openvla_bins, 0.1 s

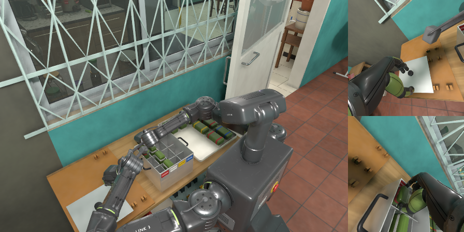R -156 167 1282, 13 61 78, -63 -56 54, 33, tips 15 14 124, 15 79 125, 6 46 63, -10 43 56, -22 42 51. L -234 284 1042, -1 78 63, 88 30 -36, 50, tips 15 -14 124, 24 -79 125, 7 -79 125, -10 -40 66, -22 -39 60. Base. Camera 1089, -1 -78 -62

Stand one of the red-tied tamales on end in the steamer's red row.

128 132 131 128 128 128 47 128 128 128 128 128 128 128 128 128 128 128 128 128 128 128 128 128 128 128 128 128 132 128 128 128 128 128 128 128 128 128 128 128 128 128 128 128 128 128 128
